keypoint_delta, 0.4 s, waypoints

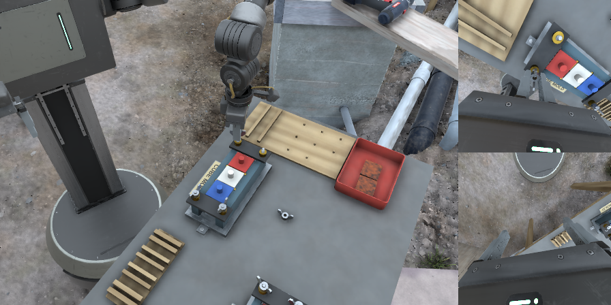R -452 579 513, 0 100 0, 85 0 53, 110. L 29 761 711, 0 100 -1, -19 -1 -98, 17. Base. Camera 1716, 1 76 64, 100 -1 0

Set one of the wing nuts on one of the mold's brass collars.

R500500500 L498501500508501516505500483 B500500500
